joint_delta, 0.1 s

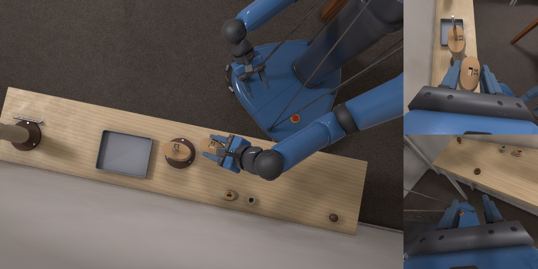R joints 0 -25 120 50 -88 105, 300 -44 172, 9 77 -63, 98 -19 -9, 50. L joints -10 11 110 31 -90 138, 548 13 289, 34 -59 -73, -88 -48 -2, 46. Torso joints 743. Base. Camera 608 40 1389, -5 -7 -100, -78 62 0

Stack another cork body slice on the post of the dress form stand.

L471560488472491564477 B500500500
